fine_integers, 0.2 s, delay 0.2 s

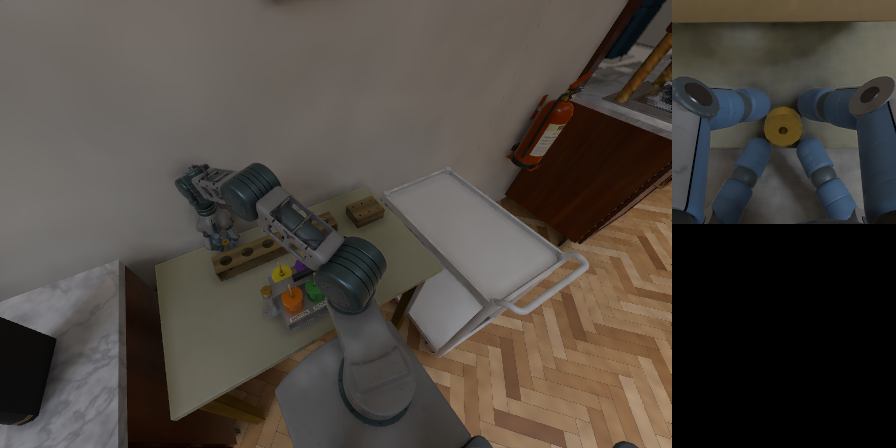R 685 197 19, 0 0 -100, 72 69 0, 36, tips 0 -27 158, 27 0 158, 0 28 158, -27 0 157. Base. Camera 8 125 754, 57 -32 -76, -49 -87 0
68474,19703,1946,-12310,-28887,55,3566,0,-2714,15781,2723,0,15774,0,2752,15783,-2720,0,15740,0,0,0

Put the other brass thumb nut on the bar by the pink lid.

68486,19704,1783,-12315,-28886,52,2397,0,-2114,15781,2123,0,15774,0,2152,15783,-2220,0,15740,-5,2,2
